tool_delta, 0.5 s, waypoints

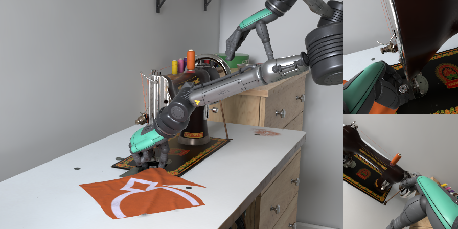R 212 157 1467, 0 100 0, -91 0 42, 96, tips 15 -12 123, 21 106 124, 4 106 125, -13 107 122, -28 104 102. L -42 393 1260, 13 91 40, 95 0 -31, 15, tips 16 -25 125, 15 -67 126, 7 -44 64, -10 -43 57, -22 -42 52. Camera 399, 0 21 98, 100 -1 0

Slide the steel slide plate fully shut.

R500500500 L466489460500500500486t499490500i501509500m499501510r500502509l501503508
